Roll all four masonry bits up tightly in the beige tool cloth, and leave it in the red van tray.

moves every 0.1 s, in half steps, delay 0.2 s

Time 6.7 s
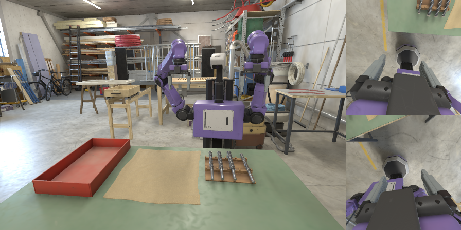C515 R508532516500600500403500524094e482522582 L593531470500600500403500524094e632517533

hold
R500496500 L500496500
R500488500e500488500 L500488500e500488500
R500476500e500476500 L500478500e500476500
R500464500e496464500 L500464500e503460501
R501454502e500454500 L501452502e500454500
R501442502e507446501 L500442500e494452496
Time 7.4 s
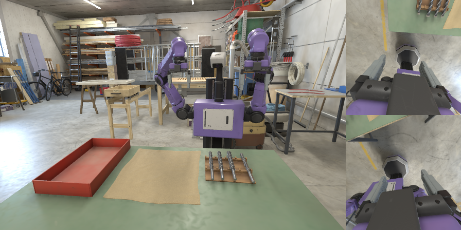C515 R508529516500600500403500524094e482520582 L593528470500600500403500524094e632515533

R500440500e512444503 L500440500e491454495
R500444500e510446502 L500444500e494454496
R500450500e503450501 L500450500e499452498
R500452500e500452500 L500452500e500452500
R500450500e502452499 L500450500e499452498
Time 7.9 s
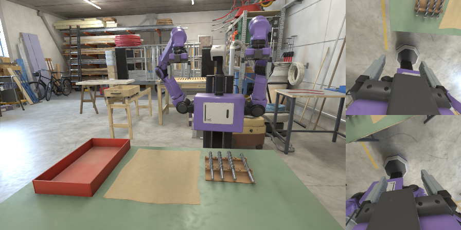C515 R508517516500600500403500524094e484508582 L593515470500600500403500524094e631504532

R500452500e500452500 L500452500e500452500
R500452500e500452500 L500452500e500452500
R500454500e497454499 L500454500e501452502
R500452500e500454500 L500452500e500452500
R500452500e500452500 L500452500e500452500
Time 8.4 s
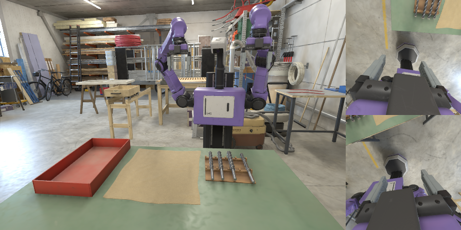C515 R508505516500600500403500524094e484496582 L593504470500600500403500524094e631493532

R500452500e500452500 L500452500e500452500
R500454500e498454501 L500454500e501452502
R500454500e498452501 L500452500e500452500
R500452500e500452500 L500450500e500452500
R501450502e500452500 L500452500e500452500
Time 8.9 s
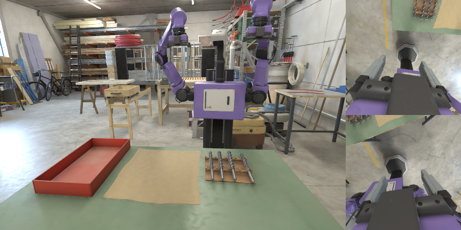C515 R508494516500600500403500524094e484485582 L593493470500600500403500524094e631482532

R501452502e500452500 L500454500e500452500
R500458500e493456499 L500458500e503450503
R500468500e483462497 L500466500e510450507
R500480500e488476497 L500480500e509466505
hold
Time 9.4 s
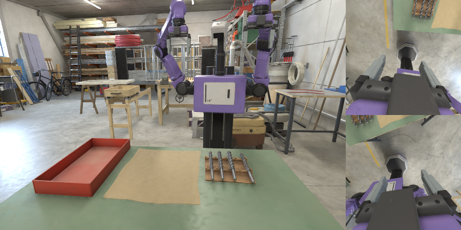C515 R508484516500600500403500524094e484474582 L593483470500600500403500524094e631471532

hold
hold
B502500497
B509500486
B519499469
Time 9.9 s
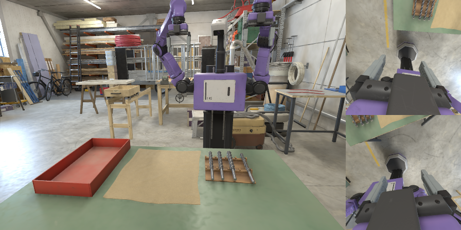C515 R508482516500600500403500524094e482471582 L593481470500600500403500524094e632467533

B529499453
R492504493 L491502491 B537498442
L493502495 B542498434
B544497430
B543497432
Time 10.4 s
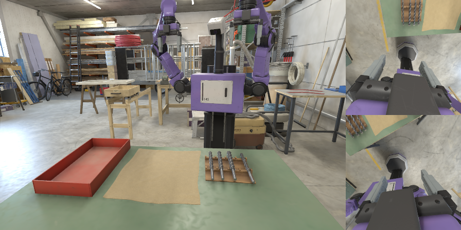C515 R494482515500600500408500538094e478471584 L571481457500600500408500539094e621467516

B539498439
L500498503 B531498452
B522499465
B511499483
R507496504 L510496504 B508500500
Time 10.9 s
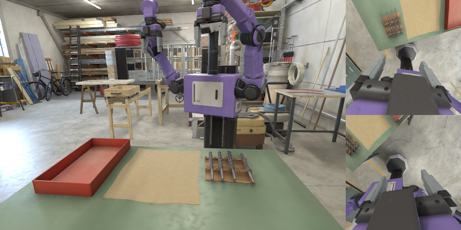C515 R471482517500600500418500558094e472472589 L534481444501600500419500558094e595467490

B516500512
B531500522
B545501532
R489508483 B555502540
R496504487 B559502542
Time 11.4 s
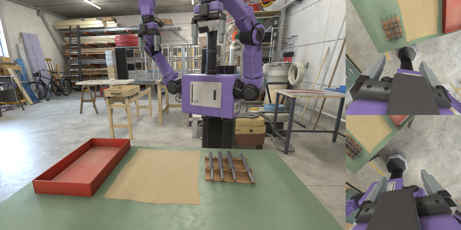C515 R468481508499600499417500556094e467471581 L533480437500600499417500556094e590467482

L506500498 B559502540
B554502537
B544501531
B531501521
R500498507 B516500511
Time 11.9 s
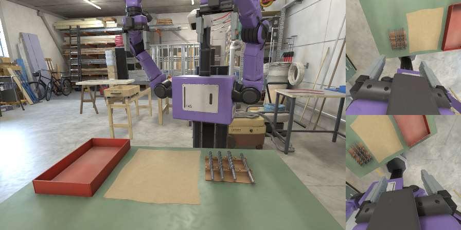C515 R460482467500600500410500543094e449471541 L534481406500600500410500543094e585467461

R501496512 L501494512
hold
L501496509
hold
hold
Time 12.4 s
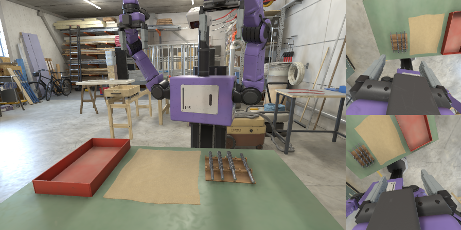C515 R460482460500600500408500540094e445471529 L536480401500600500409500541094e584467455

hold
hold
hold
hold
hold
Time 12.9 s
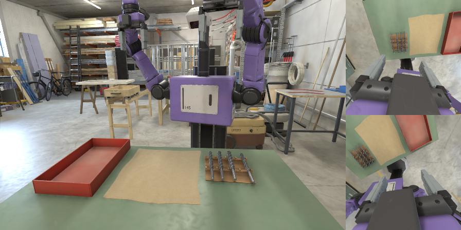C515 R459482460500600500409500540094e445471530 L535481401500600500409500541094e584467455

hold
E503512
E509536
E515563
E519577
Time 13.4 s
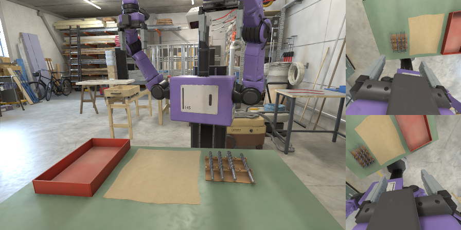C515 R459482460500600500409500540094e445471530 L535481401500600500409500541094e584467455

E517569
hold
hold
hold
hold
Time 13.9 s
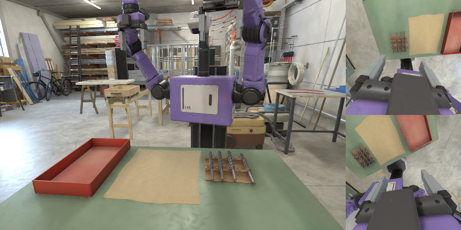C515 R459482460500600500409500540094e445471530 L535481401500600500409500541094e584467455

hold
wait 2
R494518490500488500500 L505520504500498500460
R485538476500474500500 L507542508500496500460
R474562462500456500500 L511572512500494500461
R468576454500446500500 L514592513500494500500e570492514
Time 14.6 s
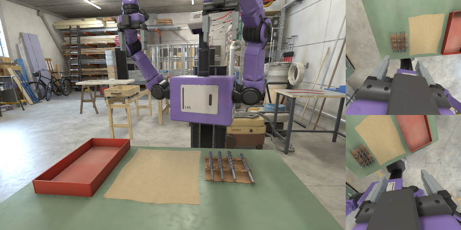C515 R459484459500600500407500537094e444472529 L536483401500600500408500540058e585466456

R465586449500438500500e435564454 L519606517500492500500e589502492
R465588446500438500500e448558460 L520610519500492500500e594514475
R467588445500436500500e461550467 L521610521500492500500e585520471
R465588446500436500500e467546470 L521610521500492500500e576526467
R464588447500436500500e469548469 L518610520500492500500e573536455
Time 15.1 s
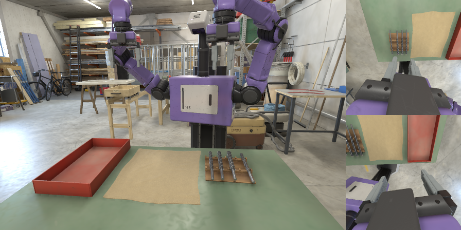C515 R451502448500600500400500493094e430485520 L539505405501600500406501535034e602465457

R464588447500438500500 L518612520501492502500e571548442
R465590444498438501500 L520612519501492502500e569560434
R464590444498436501500 L520612519501490502500e561568432
R465588446499436498500 L520612519500490500500e553574431
R464588447500436500500 L518612520500490500500e544570444
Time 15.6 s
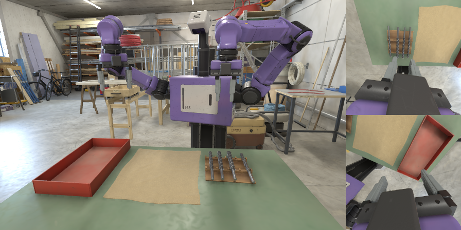C515 R443523435500600500417500445094e423497511 L544532409500600500404500528034e619475446

R464588447500438500500 L521610521500492500500e533558461
R464590447498438501500 L521610521500492500500e525544475
R465588449498438501500 L520606519500492500500e518536479
R467584449498440501500 L517598518502492499500e512532480
R472568458500450500500 L513578516
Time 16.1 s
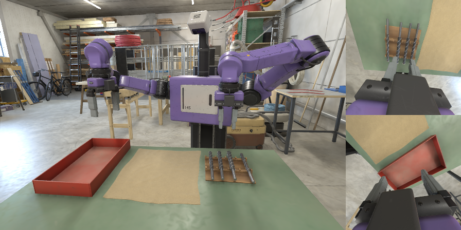C515 R435543423500600501454501411094e419514501 L548558414500600500402500521034e628489434

R480550468500464500500 L510556510500496500500
R490526483498480501500 L506530506
R497510495
hold
hold
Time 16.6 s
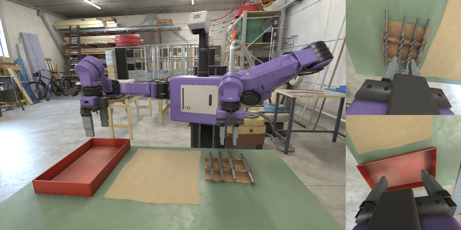C515 R430556415500600501484501401094e420526494 L550572416500600500402500517034e630494431

hold
L506522503501500502493
L515546506
L521570509500502500500
L523578508e508534482
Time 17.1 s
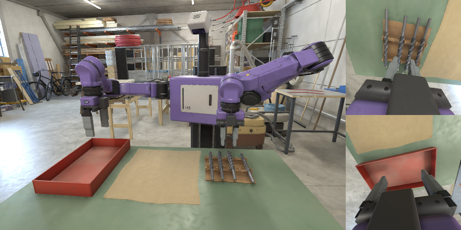C515 R429556415500600500484500401094e419527495 L551574417500600500402500517027e630494431

L517574506
L509560504
L503542501
R500500500 L500526500
L500514500
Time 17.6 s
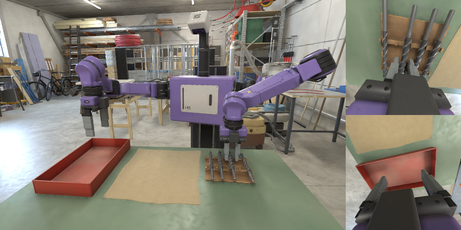C515 R430556415500600500484500401094e419527495 L555590418500600500402500518027e631501427

hold
hold
L501500502500500500473
hold
L500500500
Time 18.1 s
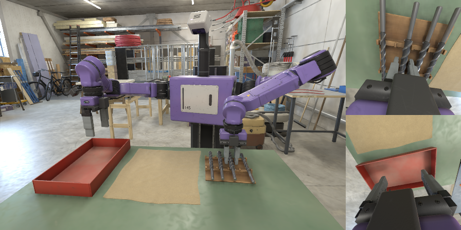C515 R430556415500600500484500401094e420527494 L555593418500600500402500518027e630502426

hold
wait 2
L500474500
L497448499500504500500e513488516
L483426498500520500500e506482515
L466424496500538500500e485480502
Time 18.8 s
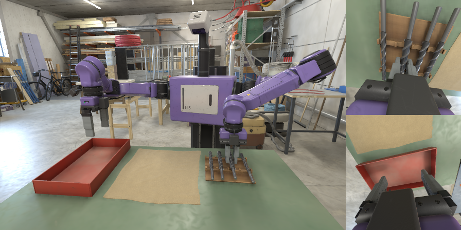C515 R430556415500600500484500401094e420527494 L555591418500600500402500518019e630501426

L435444490500554500500
L409470484500560500500
L392492482500562500500
L386498481501562502500e394506458
L387498482501562502500e396516461
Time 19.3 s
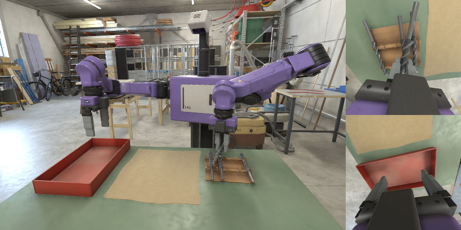C515 R430556415500600500484500401094e419526494 L542579416501600500414501551019e623496425

L387498482499562503500e399524467
L387498482499562503500e400526473
L387500482499562503500e402532479
L387500482499562503500e401534486
L389500481499562503500e399540492
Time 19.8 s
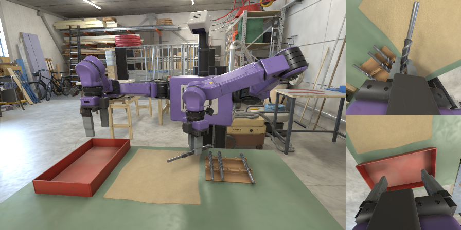C515 R430556415500600500484500401094e420526494 L516579412501600501449500586019e599499417

L394508481498564501500e402546497
L402522484498562501500
L430548489498558501500
L461566492499548503500
L488570495499530503500
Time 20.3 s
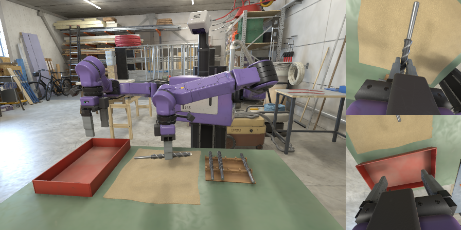C515 R430556415500600500484500401094e420526494 L492581408501600501497499600019e575509415

L499562498499514503500e495540491
L502546499498504501500e499528494
L500530500e500520496
L500514500
hold
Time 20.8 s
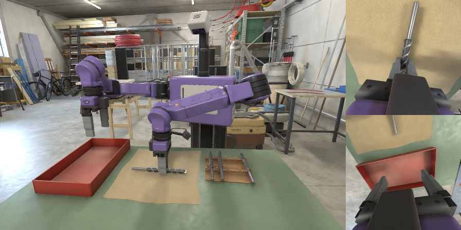C515 R430556415500600500484500401094e420527494 L489595407500600500516500599019e570519414

hold
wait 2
L502500499500500500510
L502500499500500500504
L500486500500498500500
L500462500500496500500
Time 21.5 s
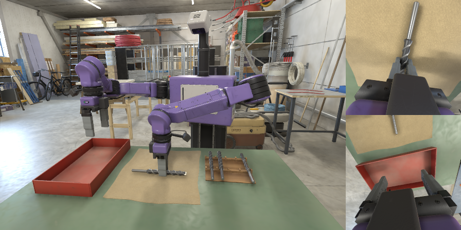C515 R430556415500600500484500401094e419526494 L489597407500600500516500599028e570520414

L503436501500482500500
L511422503500462500500
L532426508500446500500e532442508
L557444512500438500500e555444504
L577466515502436499500e572450501
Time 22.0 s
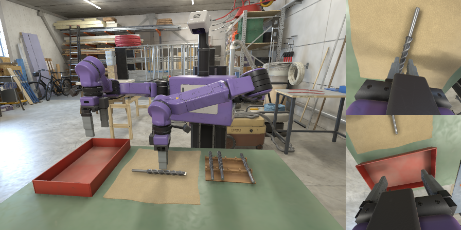C515 R430556415500600500484500401094e419526494 L489587407500600500505500600023e571514415

L588484518502436499500e578452505
L592494518502436499500e580458508
L593496519502436499500e582462512
L593496519502436499500e581466514
L593496519502436499500e580468520
